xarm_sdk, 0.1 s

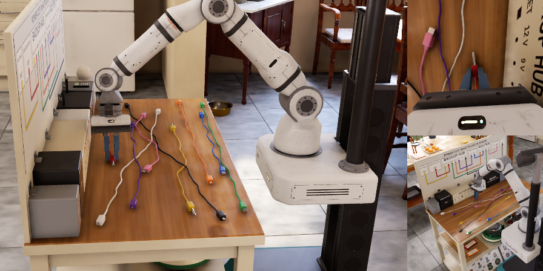R 634 89 774, -2 26 -97, 99 11 0, 14. Base. Camera 555 1654 1471, -11 -92 -37, -99 11 3
arm.set_servo_cartesian([634.0, 89.1, 774.5, 179.8, -15.0, 96.1])
arm.set_gripper_position(108)
base.move(0.0, 0.0, 0.0)

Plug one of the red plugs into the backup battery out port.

arm.set_servo_cartesian([633.6, 94.2, 785.7, 179.9, -15.0, 94.1])
arm.set_gripper_position(0)
